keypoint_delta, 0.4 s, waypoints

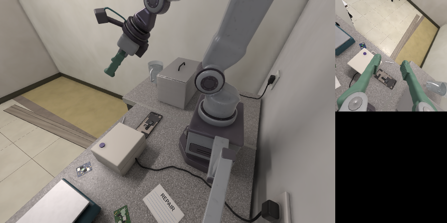R -167 193 416, -66 74 12, 7 -10 99, 49. Camera 551, 0 69 73, 100 0 0

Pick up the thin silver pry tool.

R488505506526517529490497469
